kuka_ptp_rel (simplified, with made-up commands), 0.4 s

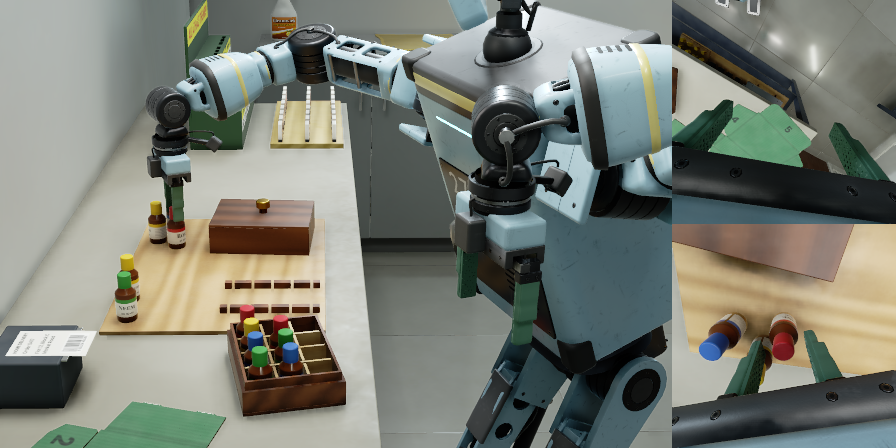R joints 124 71 -120 81 97 -75 6, 473 -550 85, 0 -1 -100, -4 100 -1, 45. L joints 30 126 -3 127 124 -76 29, 313 399 283, 0 0 -100, 0 100 0, 110. Torso joints 463. Base. Camera 818 1233 761, -33 -87 -37, -93 36 0

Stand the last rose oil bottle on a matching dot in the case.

R: PTP_REL {A1 -0.16, A2 -0.04, A3 0.03, A4 -0.03, A5 -0.04, A6 0.11, A7 0.00}
R: GRIP(5.5)
